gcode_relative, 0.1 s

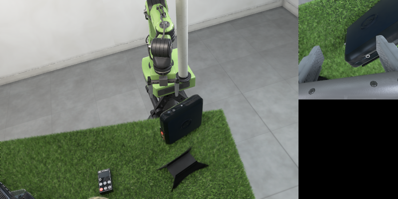R 127 415 261, 6 7 -100, -96 28 -4, 94. Camera 293 1078 1030, -10 -64 -76, -95 28 -12

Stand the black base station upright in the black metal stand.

G91 G1 X-6.7 Y3.8 Z-1.3 A-2.2 B2.7 C-5.3 S94.0
